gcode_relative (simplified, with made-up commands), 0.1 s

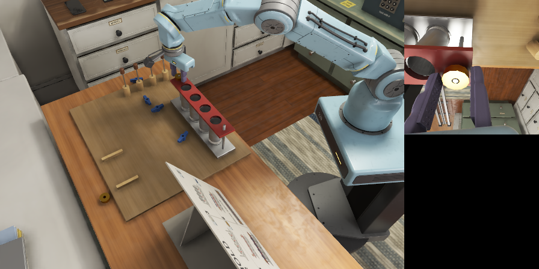R 679 -185 998, 1 0 -100, 69 -73 1, 36. Camera 640 693 1703, -4 -64 -76, -100 7 -2

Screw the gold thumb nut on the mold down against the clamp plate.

G91 G1 X1.7 Y3.7 Z0.2 A-0.2 B0.1 C12.2 S35.9
